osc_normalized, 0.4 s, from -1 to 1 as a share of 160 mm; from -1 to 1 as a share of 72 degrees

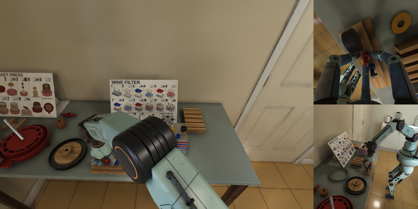R 426 468 894, 0 -1 -100, 58 -81 1, 30, tips 0 -23 146, 20 11 147, -20 12 146. Base. Head 1 40. Camera 55 212 1567, 77 2 -64, 3 -100 0

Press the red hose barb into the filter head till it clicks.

[0.000, -0.001, -0.057, 0.000, 0.000, 0.000, 0.60, 0.000, 0.008, 0.000, -0.009, -0.007, -0.001, 0.010, -0.003, -0.002, 0.000, 0.000, 0.000, 0.000, 0.000]
